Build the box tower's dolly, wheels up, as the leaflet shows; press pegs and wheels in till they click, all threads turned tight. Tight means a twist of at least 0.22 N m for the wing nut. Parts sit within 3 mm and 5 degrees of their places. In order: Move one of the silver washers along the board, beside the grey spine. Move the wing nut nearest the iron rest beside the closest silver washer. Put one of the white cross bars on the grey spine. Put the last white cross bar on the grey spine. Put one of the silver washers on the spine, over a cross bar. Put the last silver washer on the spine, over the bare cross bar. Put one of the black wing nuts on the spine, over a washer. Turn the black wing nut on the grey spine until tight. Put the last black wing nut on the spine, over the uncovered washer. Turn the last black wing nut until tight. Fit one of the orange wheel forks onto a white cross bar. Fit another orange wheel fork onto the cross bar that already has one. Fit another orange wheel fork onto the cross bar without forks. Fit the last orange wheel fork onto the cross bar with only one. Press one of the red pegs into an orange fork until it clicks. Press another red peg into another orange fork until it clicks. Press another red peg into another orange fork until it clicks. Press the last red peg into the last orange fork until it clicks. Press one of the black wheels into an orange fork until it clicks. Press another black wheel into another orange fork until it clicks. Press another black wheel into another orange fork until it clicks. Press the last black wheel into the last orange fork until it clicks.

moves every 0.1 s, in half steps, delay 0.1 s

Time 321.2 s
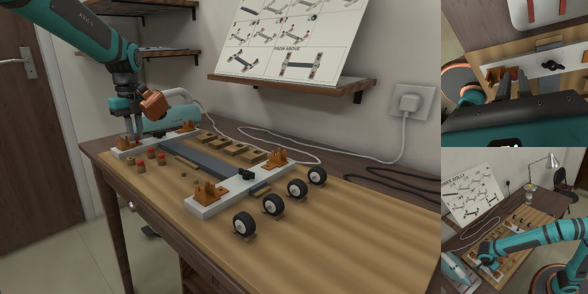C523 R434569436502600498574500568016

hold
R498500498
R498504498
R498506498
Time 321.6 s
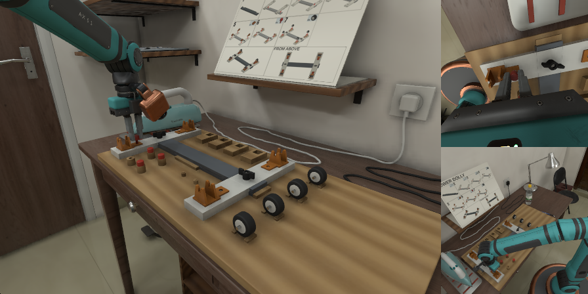C523 R434569436501600499574500568016

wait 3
R500502498
R500500500
R500500502498500498500
R502498502
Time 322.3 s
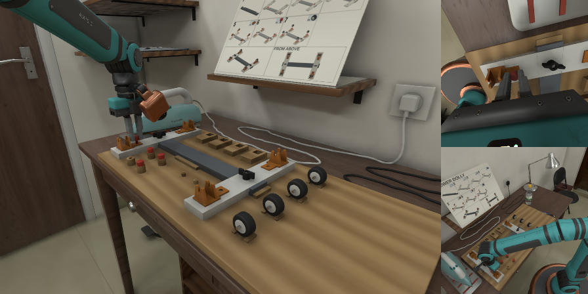C523 R434569436501600499574500568016

R498498502
R496498501
R493498497
R493500493
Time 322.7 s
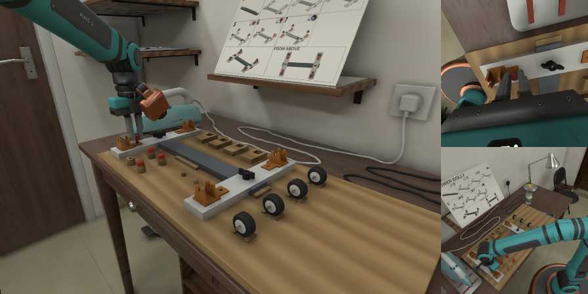C523 R434569436502600498574500568016

R496500490
R500500490
R505500493
R506500497
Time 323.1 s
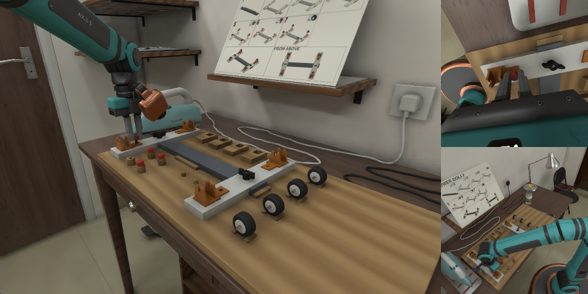C523 R434569436502600499574500568016

R504500499
R502502500
R500504500
R498504500
hold
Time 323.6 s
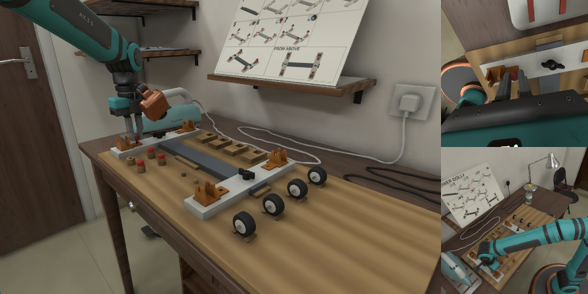C523 R435569436501600498574500568016

R498504498
R498504498
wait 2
R498504498
R498506498
R498510498
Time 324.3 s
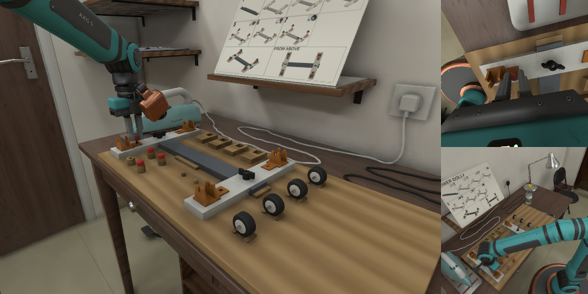C523 R434569436502600498574500568016

R498512498
R498510498
R498508498
hold
hold
